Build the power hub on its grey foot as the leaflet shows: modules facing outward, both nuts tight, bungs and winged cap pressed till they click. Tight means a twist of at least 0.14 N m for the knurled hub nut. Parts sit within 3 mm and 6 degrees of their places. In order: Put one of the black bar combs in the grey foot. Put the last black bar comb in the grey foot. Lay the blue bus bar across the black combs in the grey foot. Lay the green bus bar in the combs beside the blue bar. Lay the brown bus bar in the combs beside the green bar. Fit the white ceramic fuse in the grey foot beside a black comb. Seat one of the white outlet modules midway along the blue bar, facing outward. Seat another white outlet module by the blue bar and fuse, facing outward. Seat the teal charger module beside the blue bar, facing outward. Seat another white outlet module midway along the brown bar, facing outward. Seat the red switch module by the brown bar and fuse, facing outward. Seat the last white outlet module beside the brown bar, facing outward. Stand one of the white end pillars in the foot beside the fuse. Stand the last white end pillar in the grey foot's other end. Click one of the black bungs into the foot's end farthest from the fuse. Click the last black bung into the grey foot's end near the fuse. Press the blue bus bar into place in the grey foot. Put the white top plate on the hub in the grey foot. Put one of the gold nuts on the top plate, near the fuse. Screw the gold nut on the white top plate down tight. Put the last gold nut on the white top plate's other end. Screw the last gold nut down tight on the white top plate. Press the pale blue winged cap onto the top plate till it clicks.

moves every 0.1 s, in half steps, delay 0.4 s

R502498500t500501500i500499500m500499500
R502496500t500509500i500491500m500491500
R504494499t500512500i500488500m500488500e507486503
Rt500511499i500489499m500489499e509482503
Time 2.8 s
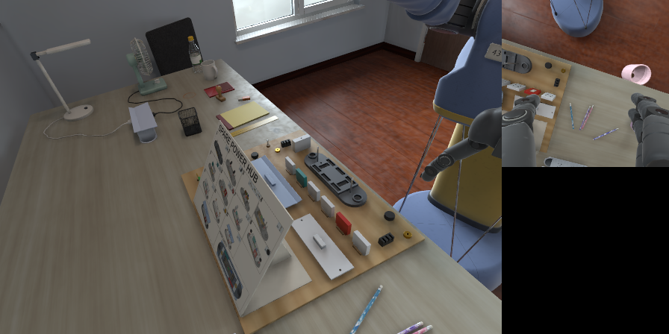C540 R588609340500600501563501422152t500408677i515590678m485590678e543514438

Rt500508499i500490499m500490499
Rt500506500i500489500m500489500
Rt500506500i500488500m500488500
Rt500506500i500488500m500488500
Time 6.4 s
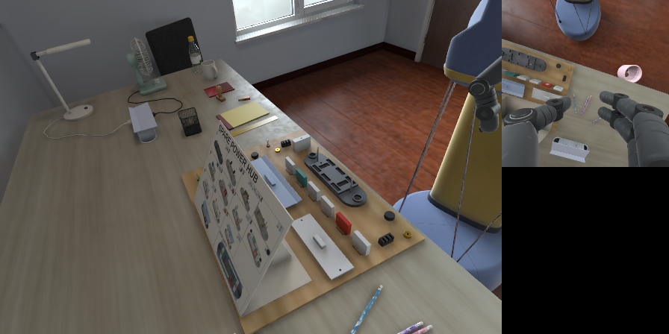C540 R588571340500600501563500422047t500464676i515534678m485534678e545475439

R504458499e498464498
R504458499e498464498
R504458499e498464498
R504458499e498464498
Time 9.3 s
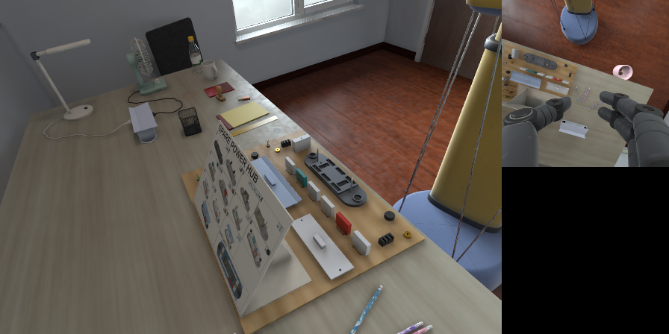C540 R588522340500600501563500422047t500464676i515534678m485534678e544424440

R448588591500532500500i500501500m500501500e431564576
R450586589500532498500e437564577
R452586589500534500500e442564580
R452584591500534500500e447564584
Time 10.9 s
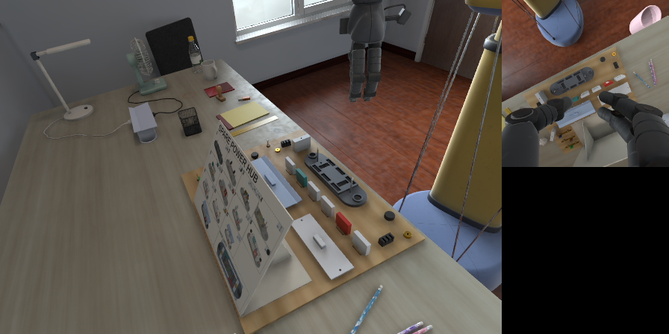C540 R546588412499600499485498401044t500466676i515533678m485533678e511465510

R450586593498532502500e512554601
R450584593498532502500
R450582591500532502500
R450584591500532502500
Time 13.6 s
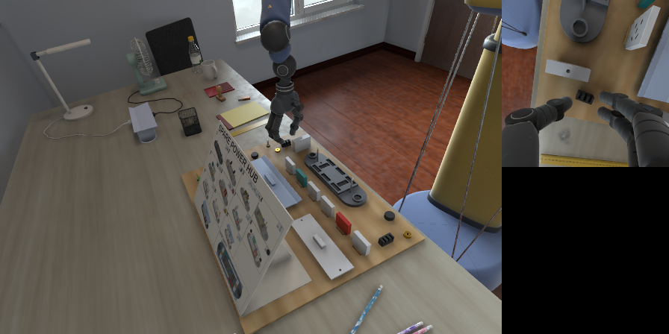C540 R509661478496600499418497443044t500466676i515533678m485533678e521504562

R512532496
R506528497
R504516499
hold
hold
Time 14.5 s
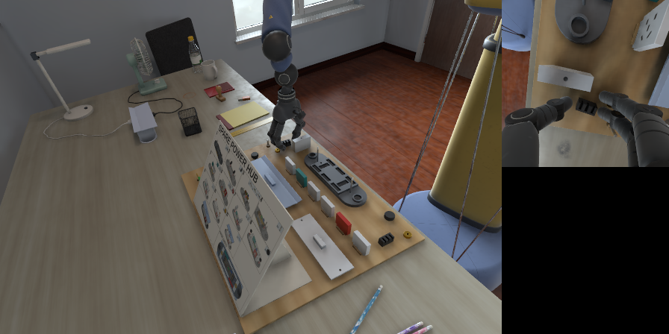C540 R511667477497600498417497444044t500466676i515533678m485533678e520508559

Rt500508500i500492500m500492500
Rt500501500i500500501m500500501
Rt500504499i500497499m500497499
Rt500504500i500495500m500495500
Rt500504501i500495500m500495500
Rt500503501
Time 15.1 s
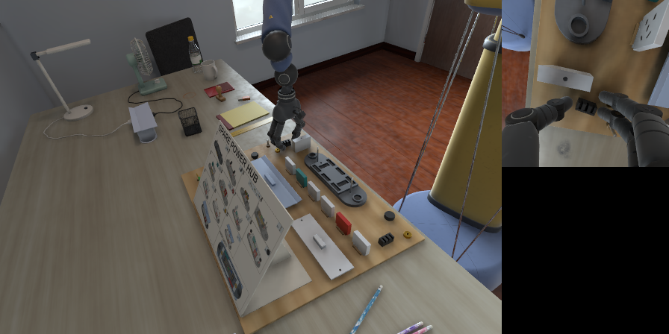C540 R511667477497600498417497444037t500470676i515530678m485530678e520508559

Rt500498500i500495500m500501500
Rt500504498i500498499m500497499
Rt500509497i500495498m500493498
Rt500512496i500494497m500490497
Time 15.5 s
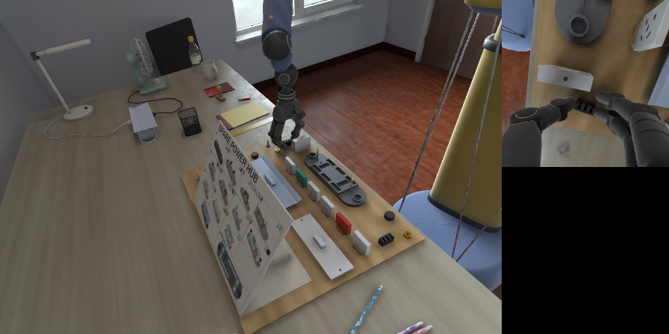C540 R511667477497600498417497444031t500473677i515526678m485527678e520508559

R504492499t500510497i500495498
R504482499m500489497
R504464497i500498500m500488497e501484508
R507442495500498502500e502472512
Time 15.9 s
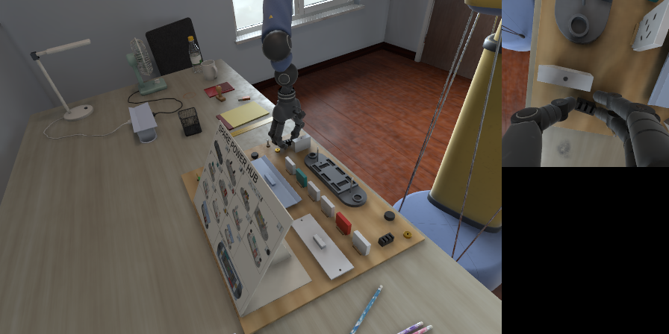C540 R511667477497600498417497444027t500475676i515521677m485527678e520508559

R517422479503496504500
R534410460505494503500
R548416435505494505500
R560434417507492505500e469482424
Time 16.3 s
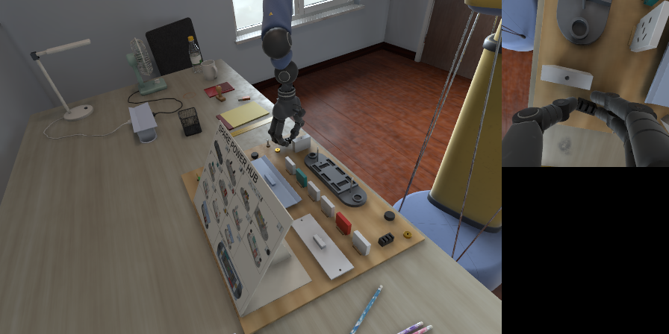C540 R511663476497600498417496444024t500476675i515517675m485528678e521504561

R568456406507492505500e463492399
R573472399507492505500e463500382
R575496403507492505500e467514374
R576516405505492505500e475524360
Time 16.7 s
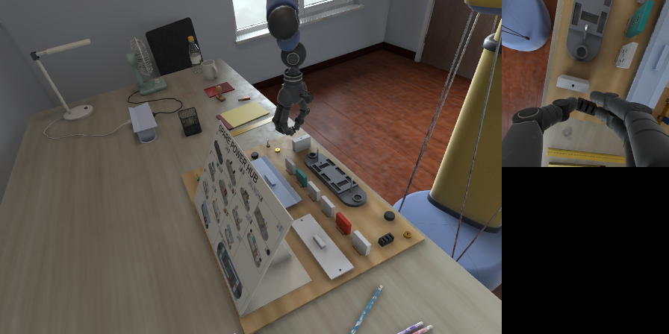C540 R518646467493600500420494441023t500476675i515516675m485528678e518499555

R566546418505492505500t500508498m500487496
R547572442505494505500
R529582467503496504500
R516568485500496502500e504546465
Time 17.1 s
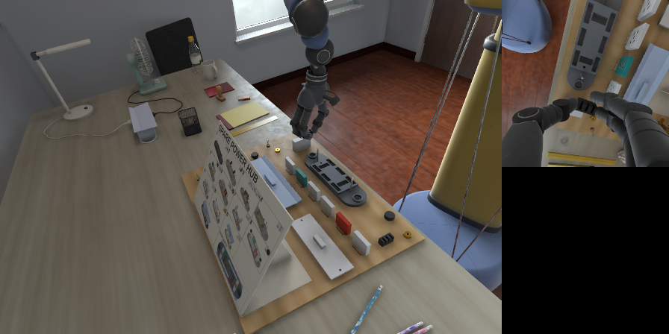C540 R532643448490599504424494436023t500476675i515516675m485528678e511501528

R506540497
R502514500
hold
hold
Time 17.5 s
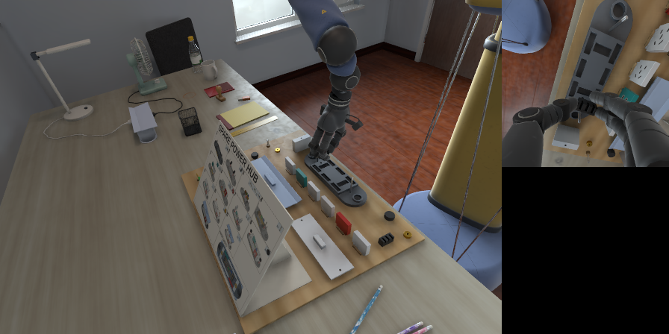C540 R540657437486599506426494433023t500476676i515516675m485528678e511512511

hold
hold
hold
hold
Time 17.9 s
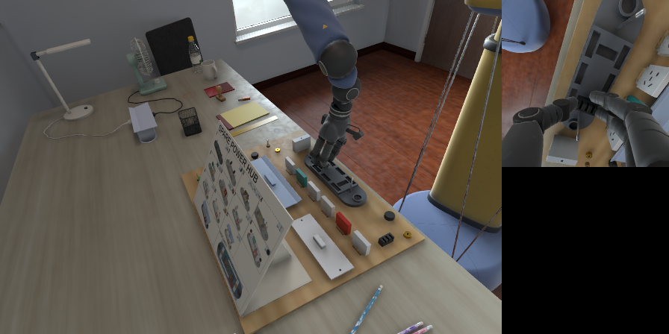C540 R540661437486599506427494432023t500476676i515516675m485527678e511513510

hold
R502500502498498502500
R501504504499496504500
R503506504
R504506501500498500500
R506504499
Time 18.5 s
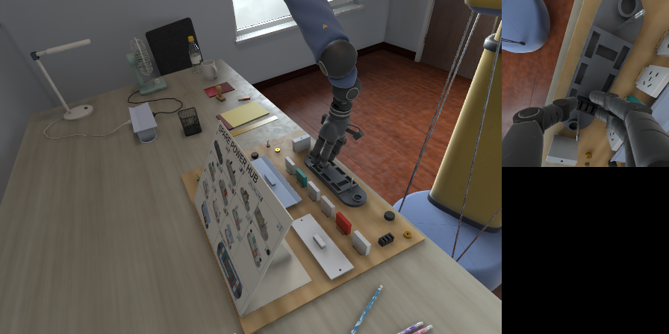C540 R540661437486599505427493432023t500476676i515516675m485527678e511513511

R508502499497500496500
R504500499492500491500
R499502504490500485500
R495502507490500485500i500499500m500486496
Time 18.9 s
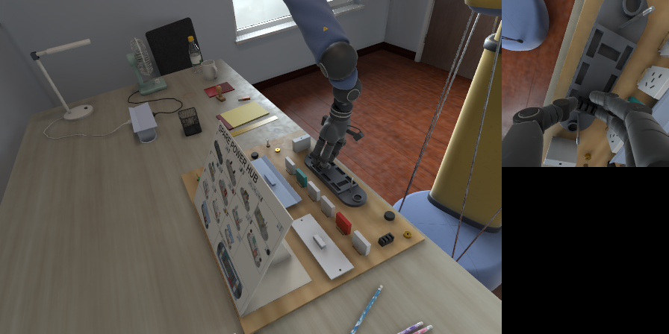C540 R540663437485599505429492430023t500476676i515516675m485528678e511515511

R497504505490500489500
R498504502
R498502502497500496500
hold
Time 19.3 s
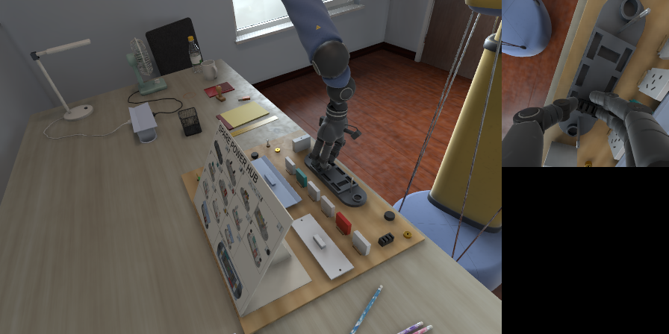C540 R540663437493600499428494431023t500477675i515516675m485528678e511514520

R500500502500500500500
hold
hold
hold
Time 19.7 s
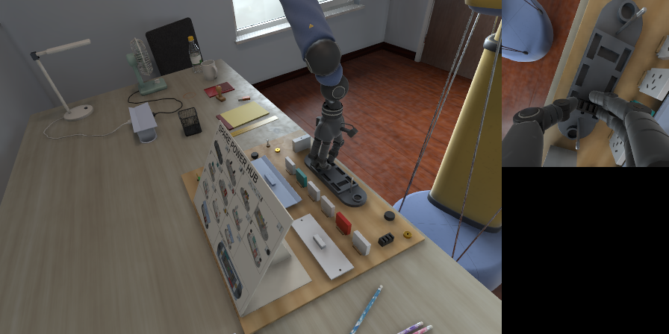C540 R540664437496600497428495431023t500477676i515516675m485528678e512514523

R500490500e499492504
R500482502e498486502
R502484500
hold
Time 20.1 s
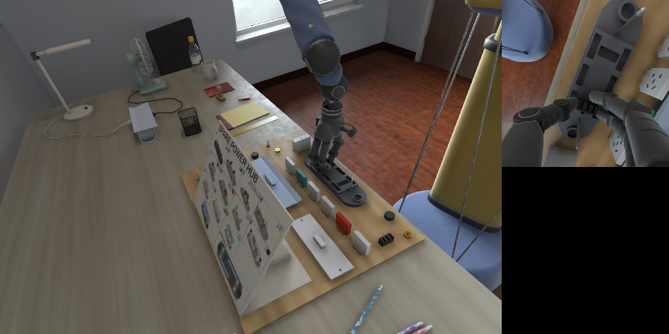C540 R540664437496600497428495431022t500477676i515516675m485528678e512515523

R504496499
hold
hold
hold
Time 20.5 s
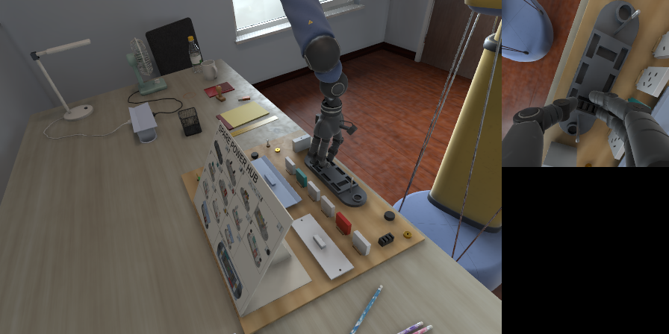C540 R540662437496600497428495431023t500476676i515516675m485528678e511512523

hold
R502498502494500499500
R502498502488500500500
R501498506486500500500
R501498504486500500500
R500500502484500499500
R502500502486498498500
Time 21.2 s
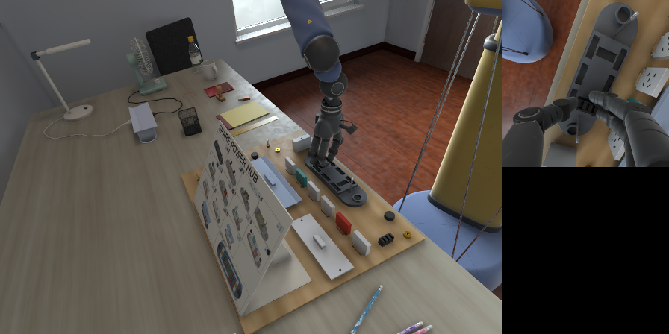C540 R540662437496600493428492431023t500476676i515515675m485528678e512513528

R502502502490498500500
R504502499
R506502499
R508500499497502496500
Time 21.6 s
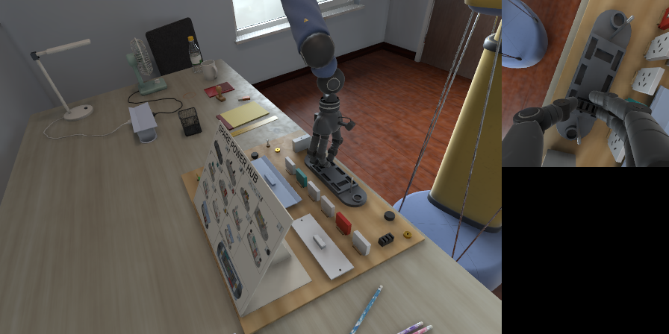C540 R540662438497598483428486432023t500476676i515515675m485528678e514514537

R504502499492502491500
R498502502490500485500
R497504507490498485500
R497502505490500487500
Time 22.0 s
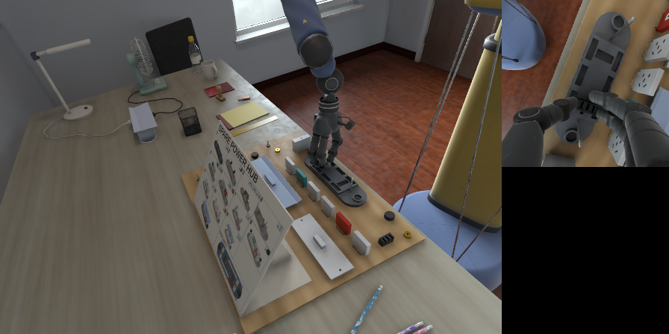C540 R541663437498598480428485432023t500476676i515515675m485528678e515515539

R498500502
hold
hold
hold
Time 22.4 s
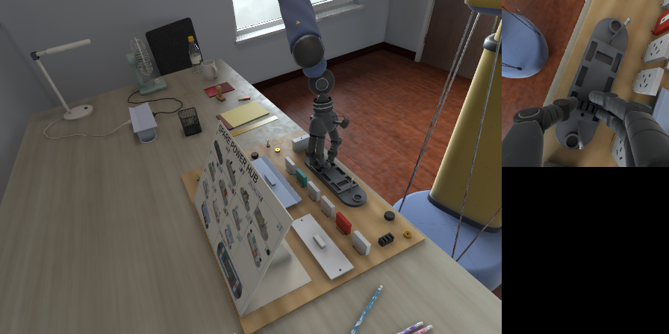C540 R540664438507596474427487433023t500476676i515515675m485528678e517515546

hold
hold
hold
hold
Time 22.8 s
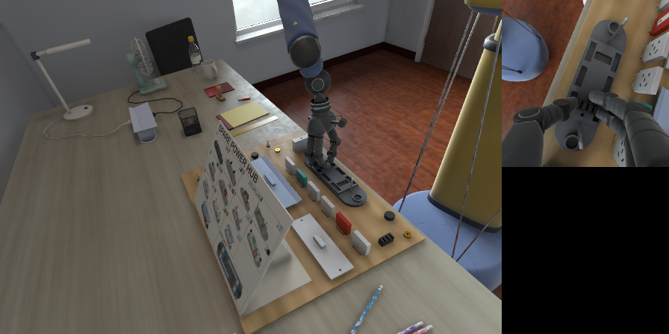C540 R540664438508596473426487434023t500476676i515515675m485528678e517515547

hold
R502498502
hold
hold
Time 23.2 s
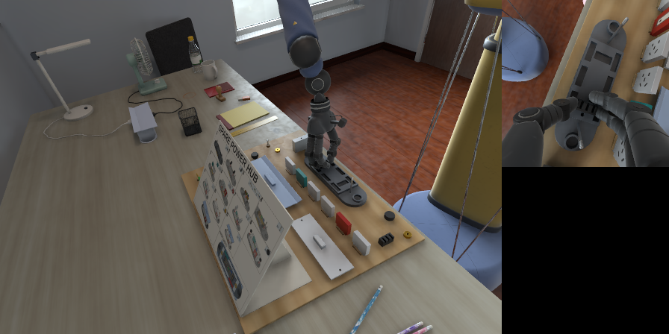C540 R540664438508596473426487434023t500476676i515515675m485528678e517515547

hold
Rt500504499m500492498
Rt500499500m500499500
Rt500498500i500502500m500501500
R502498500t500497500i500503500m500502500
Rt500496500i500505500m500503500
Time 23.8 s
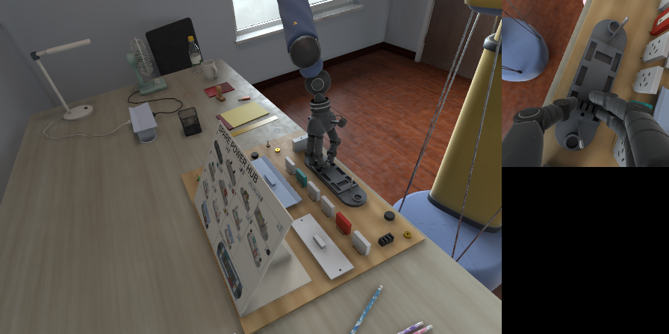C540 R540664438508596473426487434023t500476676i515515675m485528678e517515548

Rt500493500i500510501m500505499
Rt500491501i500511502m500504500
Rt500490502i500509502m500504500
Rt500489502
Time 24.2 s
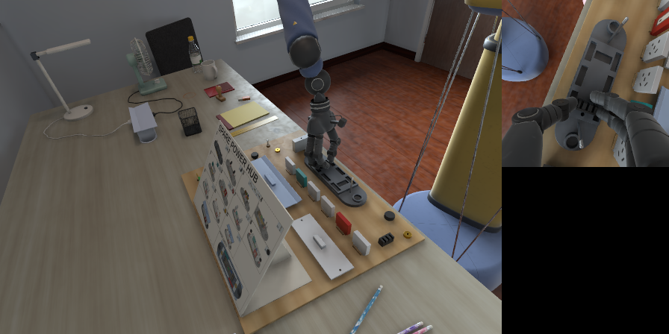C540 R540664438508596473426487434027t500475675i515518675m485530678e517515548

Rt500489503i500503501m500504501
R504490501t500488503i500502501m500505501
R504472501t500487503e499482504
R509452491t500488502m500501500
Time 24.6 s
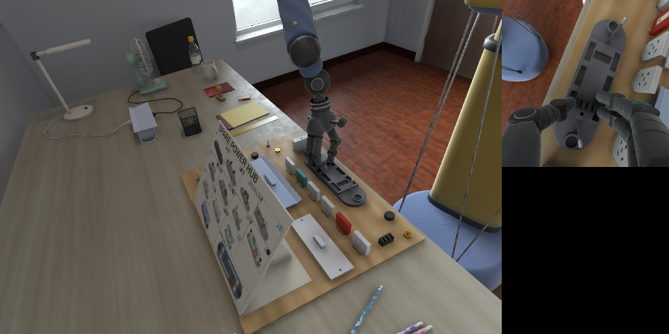C540 R539664438508596473426487434036t500472675i515529677m485532677e517515548

R516436471502500500500t500496501m500496500
R523438444t500505499
R534452411504502501500t500507499e476494417
R541470388e473502385
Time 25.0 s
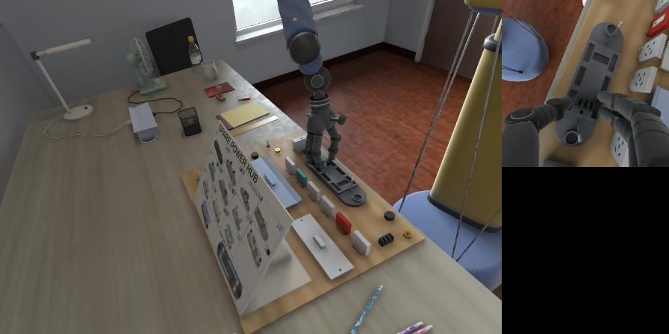C540 R540659437508596473426487434051t500460678i515531678m485536678e517512548

R543484380504502501500e477508370
R544494382504502499500e485514371
R546498381502504500500t500501500e493520369
R546498383502504502500e499518368
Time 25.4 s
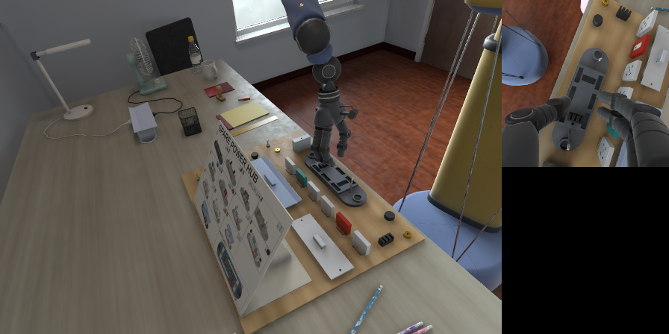C540 R546649421507596474426488434043t500466677i515531678m485532678e513510533

R544498383502502502500e505516369
R544498383502502502500e512516372
R546502383502502502500e518520375
R543510388502502502500e527524376
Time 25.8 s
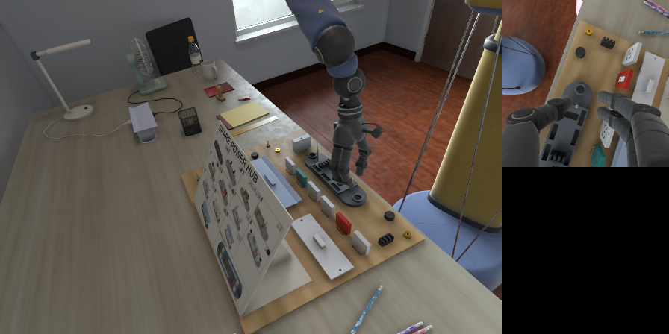C540 R554649397507597476424490436042t500467677i515531678m485532678e511513505

R540524394502502500500e530528388
R530538422502502500500e529536416
R518546459e521538456
R504536489
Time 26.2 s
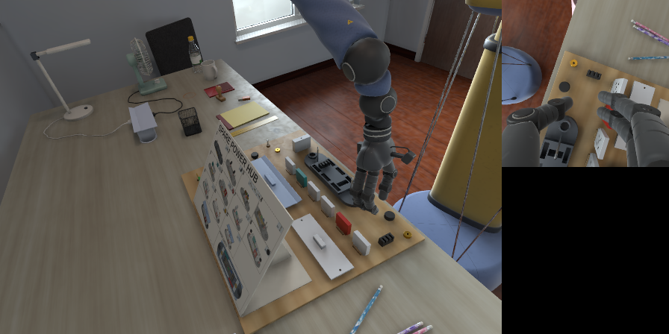C540 R562651373506598479423491437042t500467677i515531678m485532678e514517478

R502516502498500502500
hold
hold
hold
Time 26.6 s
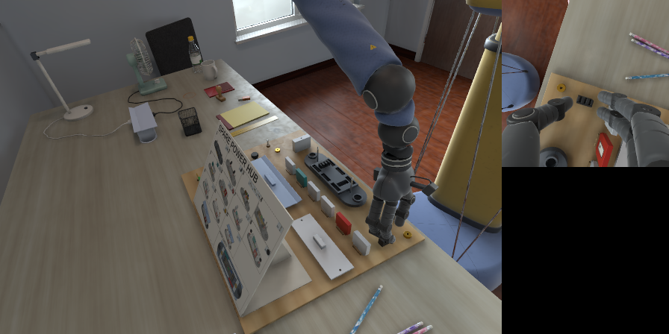C540 R566659362506598480423492437042t500467677i515531678m485532678e519523466

hold
R502498500
hold
hold
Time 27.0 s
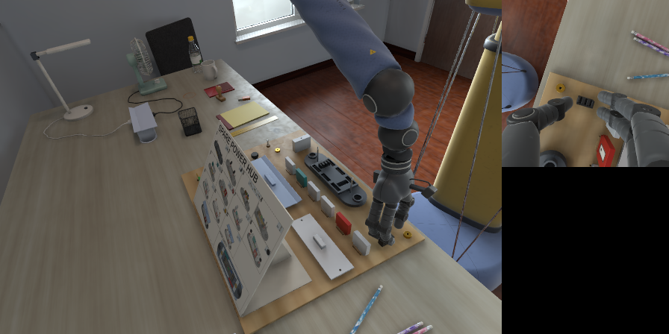C540 R566660362505598480423491437042t500467677i515531678m485532678e519524466

R504512497500496500500
R506528497500492500500
R506536497
R502530500
R502516500
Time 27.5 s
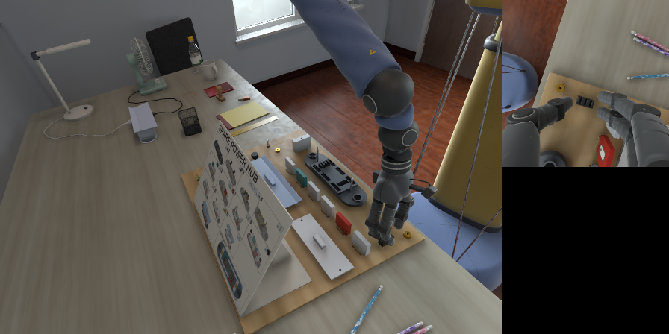C540 R566661362506598479423491436042t500467677i515531678m485532678e519524466

R502504500
hold
hold
hold
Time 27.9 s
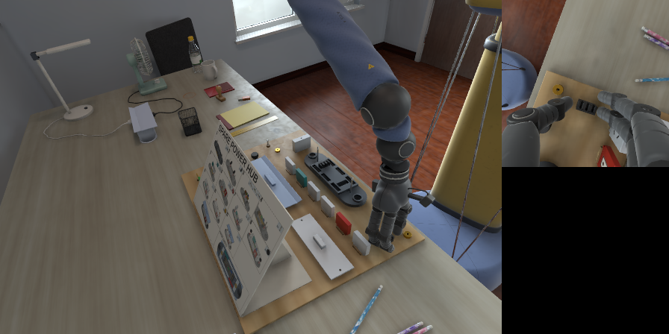C540 R566667362506598480425491434042t500467677i515531678m485532678e521528465

Rt500506500i500495500m500495500
hold
Rt500506500i500495500m500495500
Rt500506500i500495500m500495500
Rt500501500i500499500m500499500
Rt500504498i500498499m500496498
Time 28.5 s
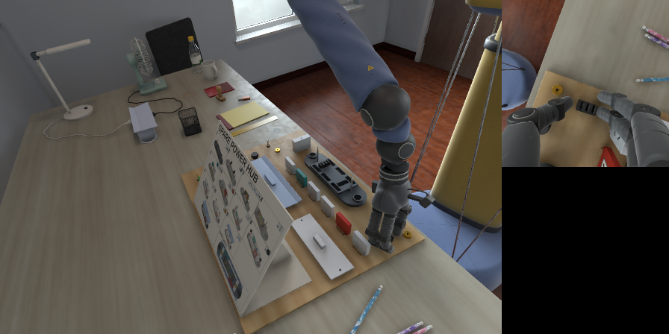C540 R566667362506598480425491434037t500470677i515529678m485530678e521529465

Rt500508496i500495498m500492497
Rt500512496i500493498m500490497
R502492502t500510497i500494498
R502484502500498500500i500496499m500488497e496486499
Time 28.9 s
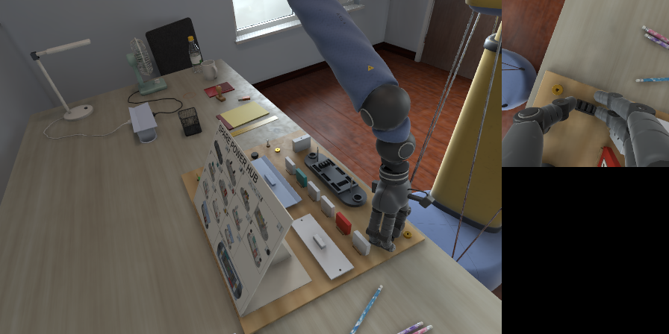C540 R566667362506598480425491434030t500473677i515524678m485528679e521529465

R498470511500482500500
R490454526502454500500i500498500m500486497
R483448547504426501500e478428516
R479450558504406501500e481418507
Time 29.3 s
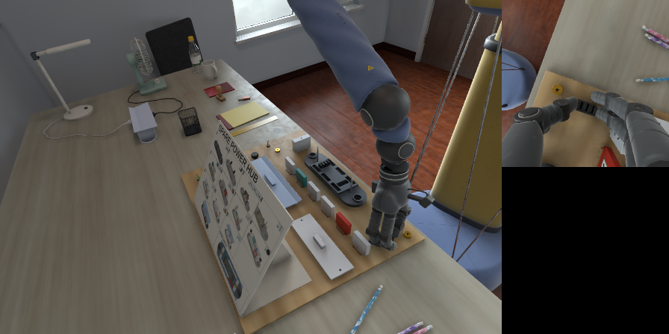C540 R566666362506598480425491434024t500477676i515518676m485528678e520527465

R478456564505396503500e486416498
R477460569507394503500t500510498i500499500m500486496e492418487
R475460571507392503500e495418485
R475460571505390503500e500416476
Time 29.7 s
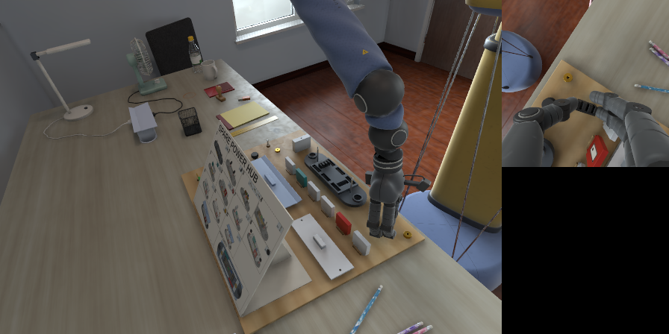C540 R564658369512598484455491411023t500477676i515516676m485528679e516514468

R477460573505386505500
R477462573503386508500t500508497i500501500m500488496
R478468577501388506500t500507498i500502501m500489497e507424483
R474474579501386506500t500506498i500503501e508426487
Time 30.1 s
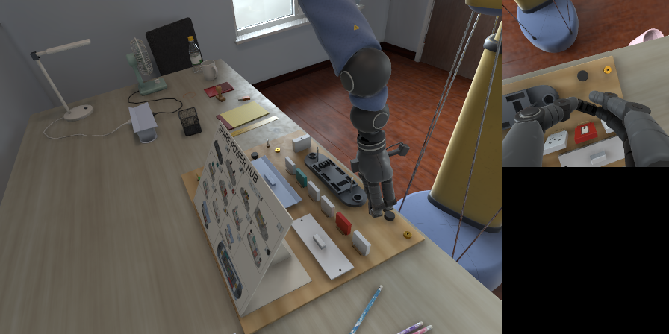C540 R558650383517599498528493404022t500477677i515515676m485528679e515496466

R476488577501390506500m500489497e507440491
R477510573499394506500e507462491
R480528564499398506500t500506498m500488497e506482487
R489548546499404504500e504510485
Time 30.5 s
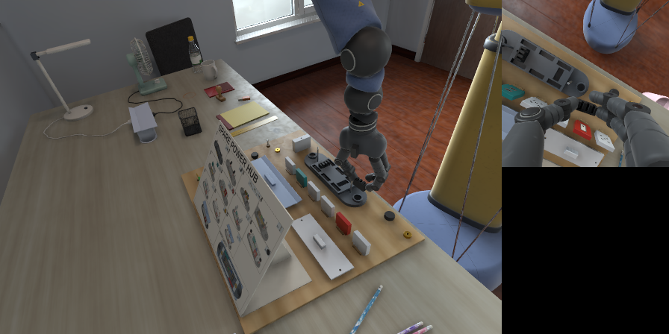C540 R553643399509599509589496455023t500477677i515516676m485528679e516480463

R495562529496408503500t500507497i500499499m500487496e497538496
R499566518496430503500e492564511
R499556508498460502500t500508497e486576529
R501534504498482502500t500510497i500498500m500486496e490554524
